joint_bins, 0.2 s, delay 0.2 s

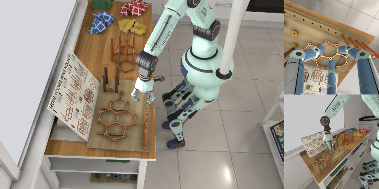R joints -41 29 96 -7 50 -24, 378 343 189, 0 -1 -100, 34 94 -1, 40, tips 0 -28 146, 24 14 147, -24 14 147. Torso joints 268. Base. Camera 570 1184 1189, -14 -65 -75, -99 15 6

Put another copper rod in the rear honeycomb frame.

123 133 122 128 129 131 71 128 128 128 128 128 128 128 128 128 128 128 128 128
